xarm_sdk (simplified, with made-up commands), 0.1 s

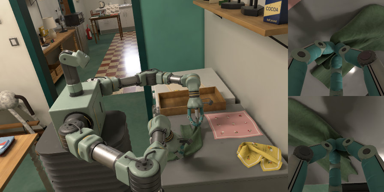R 473 -127 902, 36 24 -90, -75 -50 -43, 0, tips 0 -7 148, 6 2 147, -10 3 147. L 603 93 903, -3 -44 -90, -6 -90 44, 2, tips 0 5 148, 9 -5 147, -10 -5 147. Base. Camera 376 -937 1652, -4 89 -46, 99 -2 -13
right.set_servo_cartesian([472.9, -126.7, 902.3, -154.2, 0.0, -56.5])
right.set_gripper_position(0)
right.move_thumb(0.0, -6.5, 147.6)
right.move_index(6.2, 1.9, 146.8)
right.move_middle(-9.6, 3.4, 146.8)
left.set_servo_cartesian([602.9, 93.3, 902.6, 153.9, -0.1, -3.7])
left.set_gripper_position(15)
left.move_thumb(0.0, 5.4, 147.8)
left.move_index(9.5, -5.0, 146.9)
left.move_middle(-10.3, -5.0, 147.0)
base.move(0.0, 0.0, 0.0)

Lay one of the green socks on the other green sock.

right.set_servo_cartesian([444.6, -111.0, 897.1, -154.2, 0.1, -56.0])
right.set_gripper_position(248)
right.move_thumb(0.0, 24.3, 124.9)
right.move_index(-27.2, -15.9, 114.3)
right.move_middle(26.9, -15.2, 115.0)
left.set_servo_cartesian([573.8, 109.1, 897.3, 153.8, 0.1, -3.8])
left.set_gripper_position(235)
left.move_thumb(0.0, -25.6, 125.3)
left.move_index(-26.0, 14.4, 115.2)
left.move_middle(24.0, 14.3, 116.3)
